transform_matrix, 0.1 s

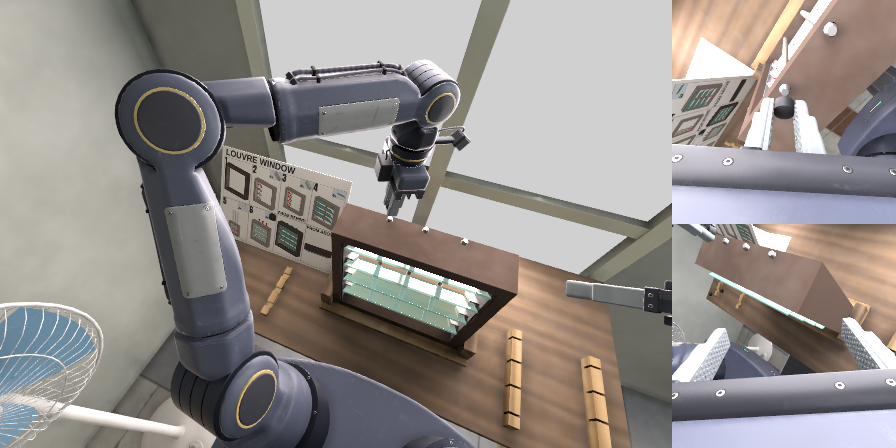R 346 -231 446, 29 66 -69, 51 -72 -48, 110. L 442 81 390, -3 6 -100, -87 -50 0, 19. Base. Camera 42 28 819, 57 24 -78, 39 -92 0
right matrix: 0.811 0.507 0.293 0.346 0.209 -0.718 0.664 -0.231 0.547 -0.477 -0.688 0.446; gripper: 0.110
left matrix: 0.500 -0.866 -0.029 0.442 -0.864 -0.501 0.059 0.081 -0.065 -0.004 -0.998 0.390; gripper: 0.019
base: 0.000 0.000 0.000

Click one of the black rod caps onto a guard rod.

left matrix: 0.482 -0.870 -0.099 0.443 -0.851 -0.493 0.180 0.079 -0.206 -0.003 -0.979 0.389; gripper: 0.000
